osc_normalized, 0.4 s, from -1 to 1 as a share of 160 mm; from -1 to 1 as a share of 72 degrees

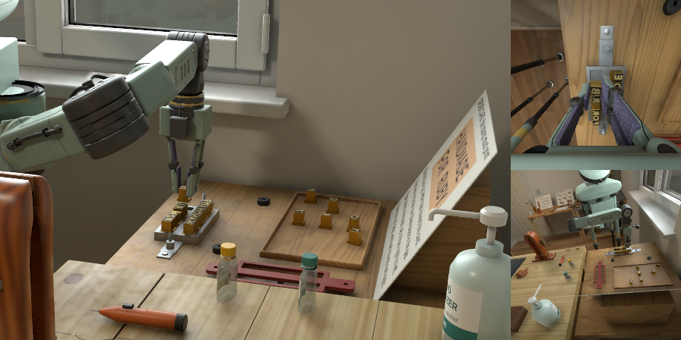R 523 91 70, 0 0 -100, 97 -22 0, 18. Base. Camera 635 -1395 585, 1 95 -31, 100 0 4

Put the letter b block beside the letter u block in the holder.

[-0.002, -0.005, -0.120, 0.000, 0.000, 0.000, 0.77, 0.000, 0.000, 0.000]
